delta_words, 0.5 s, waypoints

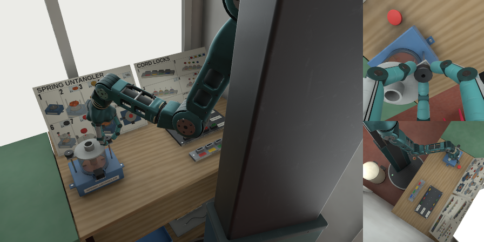R -272 593 688, 0 100 0, 83 0 -56, 28, tips 0 -22 153, 19 11 153, -20 11 153. Base. Camera 759, 0 60 80, 100 0 0

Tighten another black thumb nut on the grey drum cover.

R right 1 down 1 near 1 cw 17 close 18t500517492i479489488m521488488 B500500500
